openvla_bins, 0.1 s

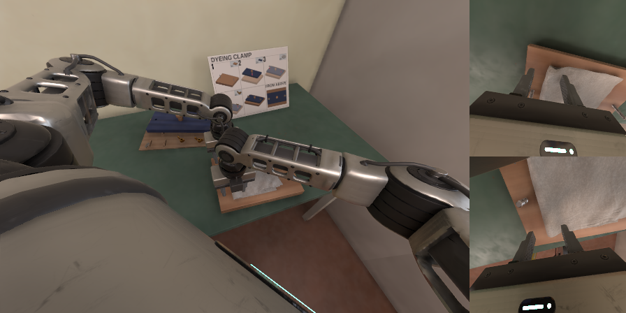R -4 105 495, 0 61 79, 97 -19 15, 52. L -37 6 569, 0 62 79, 97 -20 15, 52. Base. Head 33 52. Camera 520, 0 -61 -79

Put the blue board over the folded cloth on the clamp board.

126 120 117 128 128 128 124 125 120 120 128 128 129 120 128 128 128 128 128
